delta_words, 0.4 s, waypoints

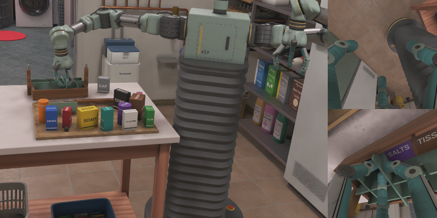R -416 706 1998, 11 99 5, -78 5 62, 11, tips 0 -15 147, 8 5 146, -14 8 147. L 519 434 1623, 0 100 0, -98 0 -22, 92, tips 0 53 146, 47 -27 147, -46 -27 147. Base. Camera 1648, 3 37 93, 100 -8 0

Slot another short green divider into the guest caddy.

R up 13 away 1 tipaway 0 open 8t500495500i503501499m496502499 L left 1 close 1t500499500i500500500m500500500
